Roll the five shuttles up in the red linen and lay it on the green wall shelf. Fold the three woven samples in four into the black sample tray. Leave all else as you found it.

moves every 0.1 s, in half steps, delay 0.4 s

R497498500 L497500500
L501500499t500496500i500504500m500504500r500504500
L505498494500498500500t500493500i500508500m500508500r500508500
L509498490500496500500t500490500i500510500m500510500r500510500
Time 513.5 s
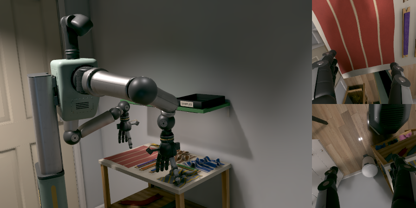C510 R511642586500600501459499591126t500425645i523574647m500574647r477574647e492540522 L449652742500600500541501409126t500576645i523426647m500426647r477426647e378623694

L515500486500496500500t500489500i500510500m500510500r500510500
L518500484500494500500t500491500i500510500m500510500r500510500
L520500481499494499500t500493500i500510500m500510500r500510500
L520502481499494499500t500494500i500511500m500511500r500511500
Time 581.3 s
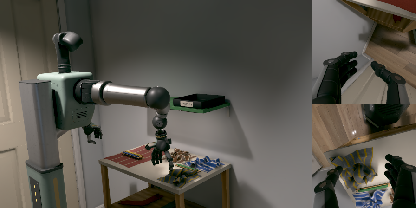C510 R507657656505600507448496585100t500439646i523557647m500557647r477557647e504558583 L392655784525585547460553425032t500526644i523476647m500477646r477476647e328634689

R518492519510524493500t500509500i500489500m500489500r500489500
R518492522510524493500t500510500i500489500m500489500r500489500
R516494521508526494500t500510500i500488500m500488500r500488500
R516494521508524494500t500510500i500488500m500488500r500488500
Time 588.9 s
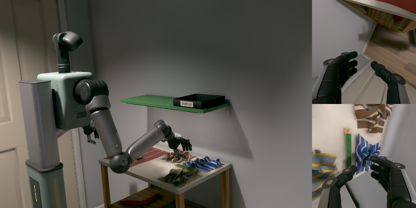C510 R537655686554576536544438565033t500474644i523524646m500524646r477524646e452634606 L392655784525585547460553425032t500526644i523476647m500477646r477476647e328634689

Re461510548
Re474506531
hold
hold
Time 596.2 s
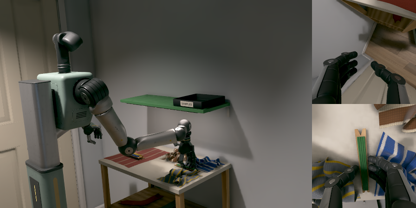C510 R537676685500600500573500568021t500479645i523517647m500517647r477517647e460630655 L392655785525585547460553425032t500526644i523476647m500477646r477476647e328634689

Rt500511497i500496498m500496498r500496498
hold
hold
hold
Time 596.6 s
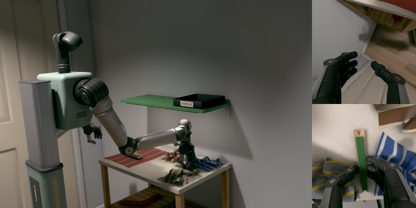C510 R537676685500600500573500568018t500479645i523515647m500515647r477515647e460630655 L392655785525585547460553425032t500526644i523476647m500477646r477476647e328634689

Re497504489
Re494510478
Re493510475
Re495510476
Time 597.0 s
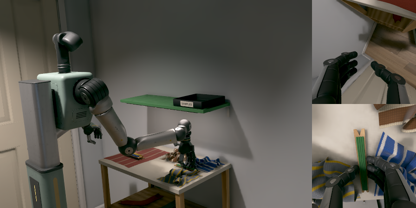C510 R537676685500600500573500568017t500480645i523515647m500515647r477515647e460630655 L392655785525585547460553425032t500526644i523476647m500477646r477476647e328634689

Re498508476
Re499506477
Re501506479
R499502499e503504479
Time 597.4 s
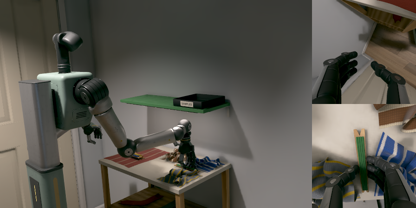C510 R537676685500600500573500568017t500480645i523515647m500515647r477515647e459632650 L392655785525585547460553425032t500526644i523476647m500477646r477476647e328634689

Re505502480
hold
Re509500484
hold
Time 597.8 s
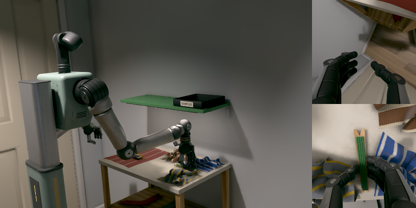C510 R537676685500600500573500568017t500480645i523515647m500515647r477515647e459633646 L392655785525585547460553425032t500526644i523476647m500477646r477476647e328634689

R499498499e508500488
R499492499
R499486499
R499482499
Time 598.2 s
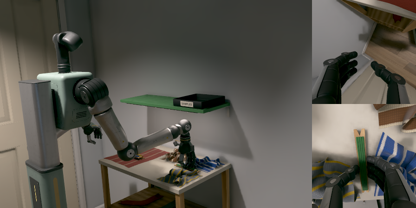C510 R538676685500600500573500568017t500480645i523515647m500515647r477515647e461633643 L392655785525585547460553425032t500526644i523476647m500477646r477476647e328634689

R499480499
R497480500
R489482506501500499500
R481482512503500497500
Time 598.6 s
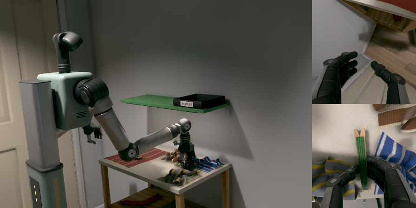C510 R538673685500600500573500568016t500481645i523514646m500514646r477514646e462633642 L392655785525585547460553425032t500526644i523476647m500477646r477476647e328634689

R471482519504500496500
R464480524505500494500
R454484529504500496500
R450488533503500497500
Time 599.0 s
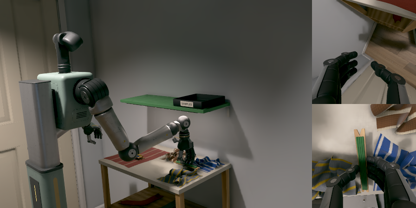C510 R536670686501600501573498568016t500481645i523514646m500514646r477514646e461633642 L392655785525585547460553425032t500526644i523476647m500477646r477476647e328634689

R447492533503500497500
R446494532503500497500
R443496532504500498500
R443496532
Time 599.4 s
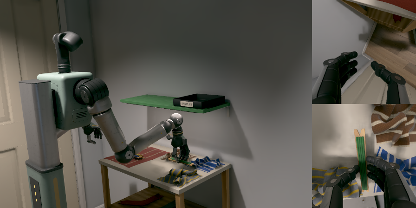C510 R527666693505600504573494568016t500481645i523514646m500514646r477514646e456635640 L392655785525585547460553425032t500526644i523476647m500477646r477476647e328634689

R443496532503500497500
R445496533
R445496533503500497500
R446496532
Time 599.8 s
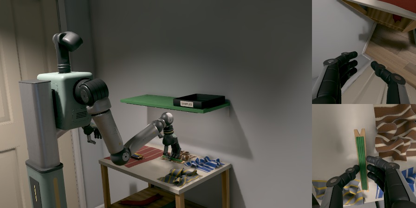C510 R515665700507600506573491568016t500481645i523514646m500514646r477514646e451637639 L392655785525585547460553425032t500526644i523476647m500477646r477476647e328634689

R446496532
R447494533501498501500
R448494536
R448494536499500501500
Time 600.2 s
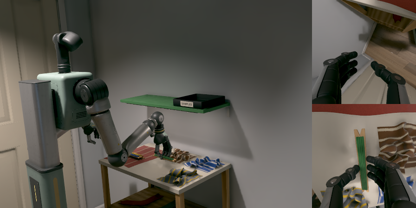C510 R503665708509599508573488568016t500481645i523514646m500514646r477514646e448638637 L392655785525585547460553425032t500526644i523476647m500477646r477476647e328634689

R446494534
R447496533
R447496533500500503500
R449494534
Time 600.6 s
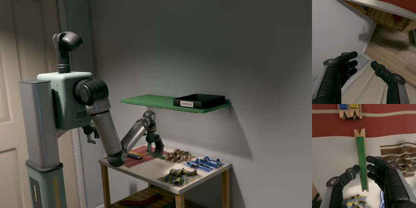C510 R491664716509599507572489568016t500481645i523514646m500514646r477514646e448638638 L392655785525585547460553425032t500526644i523476647m500477646r477476647e328634689

R449496537
R450498539499498501500
R453496538
R455498540
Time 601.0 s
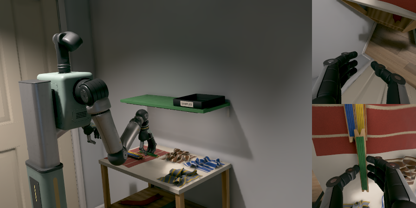C510 R480663724507600507573490568016t500481645i523514646m500514646r477514646e448637642 L392655785525585547460553425032t500526644i523476647m500477646r477476647e328634689

R453500541500500503500
R455500543499500504500
R455504543497500503500
R456506541497500503500
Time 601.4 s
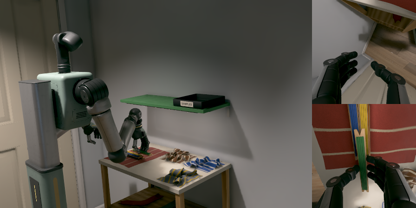C510 R470663733507600506572491569016t500481645i523514646m500514646r477514646e448636648 L392655785525585547460553425032t500526644i523476647m500477646r477476647e328634689

R463506537497500503500
R469504531
R478504521500500503500
R485502513
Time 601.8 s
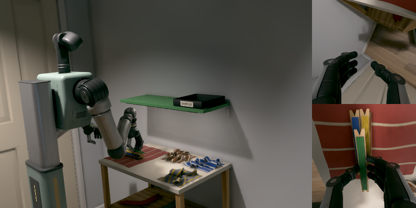C510 R460664743504600503572495569016t500481645i523514646m500514646r477514646e445634657 L392655785525585547460553425032t500526644i523476647m500477646r477476647e328634689

hold
R497498500
hold
hold
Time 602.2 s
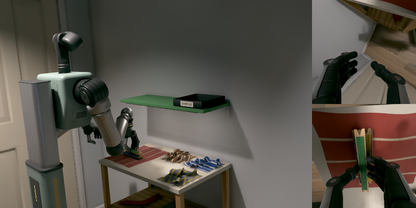C510 R454665748503600502572497569016t500481645i523514646m500514646r477514646e443632662 L392655785525585547460553425032t500526644i523476647m500477646r477476647e328634689

hold
hold
R501498496
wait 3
R500500497
R500504497499500501500e509496503
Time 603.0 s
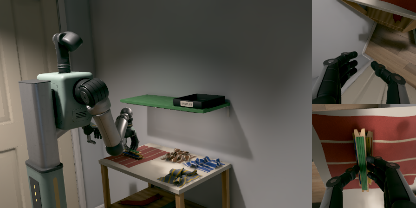C510 R454665748503600503572496569016t500481645i523514646m500514646r477514646e443632662 L392655785525585547460553425032t500526644i523476647m500477646r477476647e328634689

R503508497
R504508498499500501500
R503510497
R503508497499500501500
R503504497
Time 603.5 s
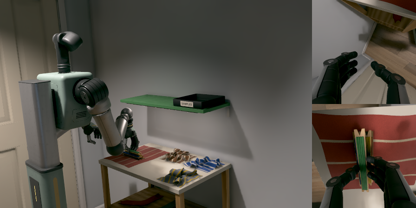C510 R454666748502600502572497569016t500481645i523514646m500514646r477514646e444632662 L392655785525585547460553425032t500526644i523476647m500477646r477476647e328634689

R501502499
Re507498504
hold
hold
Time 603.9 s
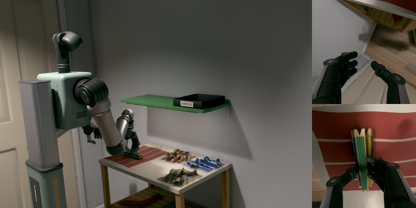C510 R455668748501600501572499569016t500481645i523514646m500514646r477514646e443632663 L392655785525585547460553425032t500526644i523476647m500477646r477476647e328634689

hold
Rt500507498
Rt500503499i500498500m500498500r500498500
Rt500499500i500501500m500501500r500501500
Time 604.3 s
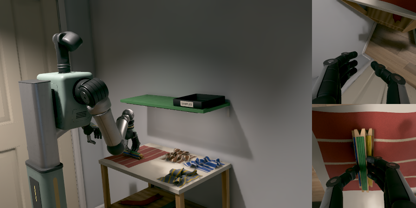C510 R455668749501600501572499569016t500481645i523515646m500515646r477514646e444631663 L392655785525585547460553425032t500526644i523476647m500477646r477476647e328634689

hold
Rt500499500m500501500r500501500
Rt500499500i500501500m500501500r500501500
Rt500498500i500502500m500502500r500502500
Rt500494500i500507500m500507500r500507500
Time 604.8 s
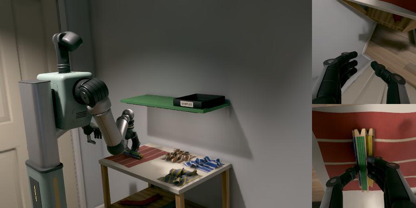C510 R455668749501600501572499569018t500480645i523516647m500516647r477515647e444631663 L392655785525585547460553425032t500526644i523476647m500477646r477476647e328634689

Rt500492500i500509500m500508500r500508500
Rt500495500i500507500m500506500r500506500
Rt500499500i500503500
hold
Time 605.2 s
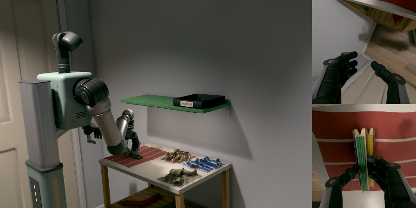C510 R455668748501600501572499569021t500478645i523517647m500517647r477517647e444631663 L392655785525585547460553425032t500526644i523476647m500477646r477476647e328634689

Ri500499500
Rt500501500
hold
hold
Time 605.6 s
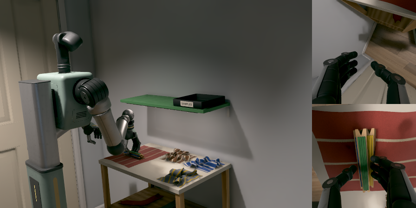C510 R455668748501600501572499569033t500474645i523524647m500524647r477524647e444631663 L392655785525585547460553425032t500526644i523476647m500477646r477476647e328634689

R500492497501500499500
R498482496504500496500
R497476494507502493500
R498472493508506491500
R501470484512510490500
R505474472515514490500
R509478461514516491500
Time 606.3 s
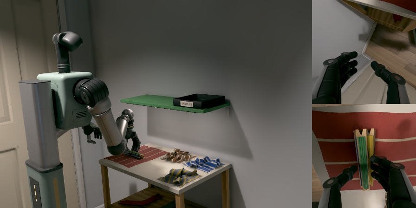C510 R455666748503600503573496569033t500474645i523524647m500524647r477524647e446632662 L392655785525585547460553425032t500526644i523476647m500477646r477476647e328634689

R513482457514516491500
R513486457512518492500
R511492461513522495500
R513494463511522497500
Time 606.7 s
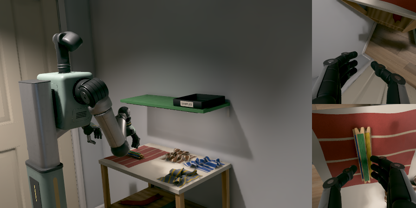C510 R456660744512599511577484561033t500474645i523524647m500524647r477524647e453633654 L392655785525585547460553425032t500526644i523476647m500477646r477476647e328634689

R513494463511522500500
R516496463510522501500
R516496463510522501500
R516496463510522501500
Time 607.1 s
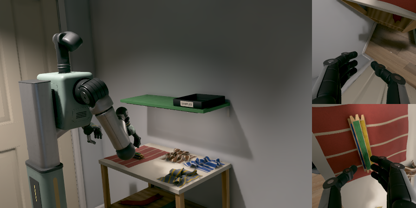C510 R459658736519596519585474547033t500474645i523524647m500524647r477524647e461633643 L392655785525585547460553425032t500526644i523476647m500477646r477476647e328634689

R516498463510522498500
R517498464510522498500
R514498470508518500500
R510498477506512500500
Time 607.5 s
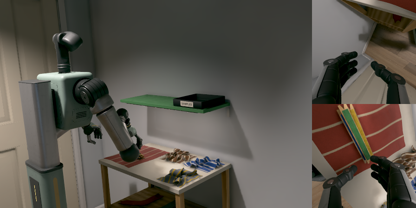C510 R462657728522595523591471530033t500474645i523524647m500524647r477524647e466632634 L392655785525585547460553425032t500526644i523476647m500477646r477476647e328634689

R508500483503508500500
R504500490501506501500
hold
hold
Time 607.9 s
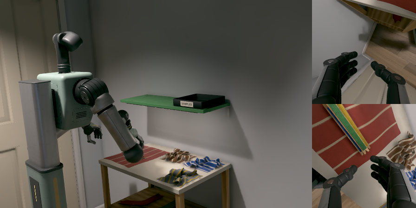C510 R466656721527593525594469514033t500474645i523524647m500524647r477524647e471630626 L392655785525585547460553425032t500526644i523476647m500477646r477476647e328634689

hold
hold
hold
R497498500
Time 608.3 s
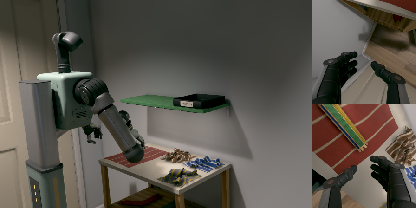C510 R467657720527593525595470510033t500474645i523524647m500524647r477524647e471630625 L392655785525585547460553425032t500526644i523476647m500477646r477476647e328634689

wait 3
R499494499 L499492499e501494501
R499480499e503480500 L499480499e501482501
R499464499e504464501 L499464499e503468500
R499452499e503458503 L499452499e511462497
R499446499e503456503 L499446499e520460494
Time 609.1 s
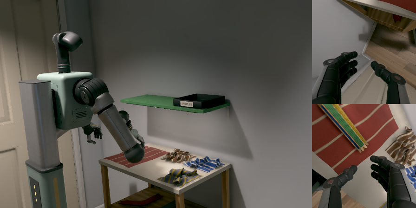C510 R467656720527593525595470510033t500474645i523524647m500524647r477524647e471629625 L392655785525585547460553425032t500526644i523476647m500477646r477476647e328634689

R499452499e501458501 L499452499e510460498
R500458500e499460499 L499458499e500460503
R499460499e499460499 L499460499e496460504
R499464499e497462497 L497464500e489460506
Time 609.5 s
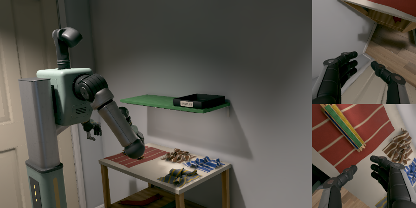C510 R467648720527593525595470510033t500474645i523524647m500524647r477524647e472620626 L392646785525585547460553425032t500526644i523476647m500477646r477476647e331626688

R499474499e494466495 L499476499e476462511
L499492499e483480509
L499498499e497496503
Le506504497
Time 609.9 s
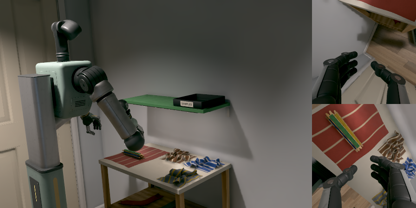C510 R467638720527593525595470510033t500474645i523524647m500524647r477524647e472611626 L392637785525585547460553425032t500526644i523476647m500477646r477476647e330617688

hold
hold
Lt500501501i500498500m500498501r500498500
Lt500511504i500486502m500488503r500486502
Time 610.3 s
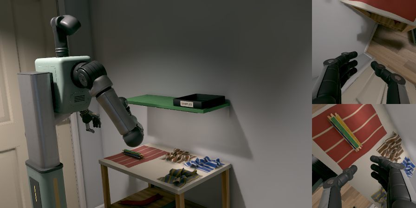C510 R467637720527593525595469510033t500474645i523524647m500524647r477524647e471609625 L392635785525585547460553425032t500526644i523476647m500477646r477476647e328614689

Lt500529505i500458501m500471504r500458501
Lt500541501i500433488m500462501r500433488
Lt500539497i500439481m500462497r500439481
Lt500525496
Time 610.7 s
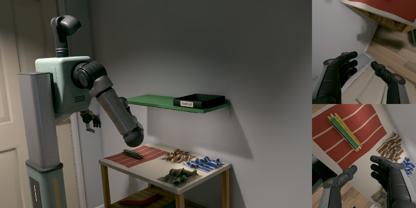C510 R467637720527593525595470510033t500474645i523524647m500524647r477524647e472609625 L392635785525585547460553425034t500527645i523474647m500475647r477475647e328614689

Lt500514497i500485489r500484488
Lt500508497i500494494
Lt500504498i500496496
Rt500499500i500502501m500501500r500502501 Lt500502499r500496496
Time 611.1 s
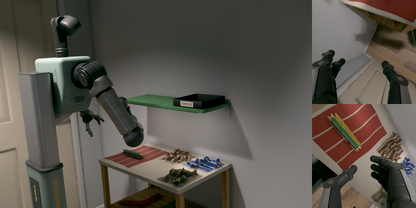C510 R467637720527593525595470510033t500474645i523524647m500524647r477524647e472609625 L392635785525585547460553425114t500566648i523407637m500434649r477407637e328614689

Rt500489504i500517503m500511503r500517503 Lr500496496
Rt500472505i500546500m500528504r500545500
Rt500458501i500560492m500538501r500559492
Rt500461497i500553485m500538497r500552485
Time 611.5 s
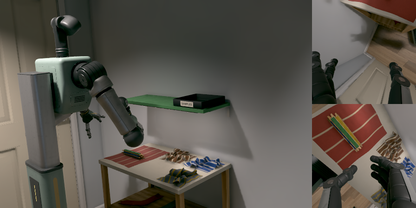C510 R467637720527593525595470510033t500474645i523524647m500524647r477524647e472609625 L392635785525585547460553425126t500575645i523398630m500427647r477401632e328614689

Rt500475496i500537482r500537482
Rt500486496r500520487
Rt500492497i500511492r500511492
Rt500495498
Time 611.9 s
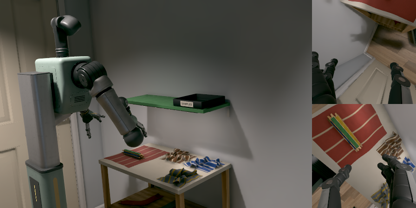C510 R467637720527593525595470510093t500445650i523574646m500555651r477574646e472609625 L392635785525585547460553425126t500576645i523398629m500427647r477401632e328614689

Rt500500499m500498499 L500498497t500497500m500502500r500497497
R497500497503502500500t500506500m500495500r500502498 L503500494499496499500t500494500m500506500
R496502496503506500500t500509500m500492500 L505502491496492496500t500491500m500509500
R494502495503508503500t500510500m500490500 L507502487494490495500t500490500m500510500
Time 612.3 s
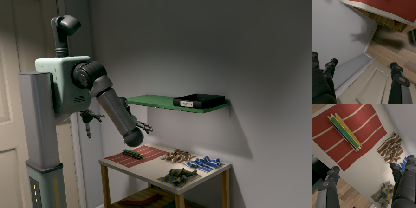C510 R467637720527593525595470510126t500426646i523602630m500573647r477600632e472609625 L392635785525585547460553425126t500576645i523398629m500427647r477401632e328614689

R494502495503510503500t500509499m500490499 L512504484493488493500t500490499m500510499
R493506493504512504500t500508499m500490499 L512506481491486492500t500492499m500510499
R493506493504514504500t500506500m500490500 L512506481491486492500t500493500m500510500r500496496
R491508492504514504500t500506500m500490500 L513506480490484493500t500494500m500510500
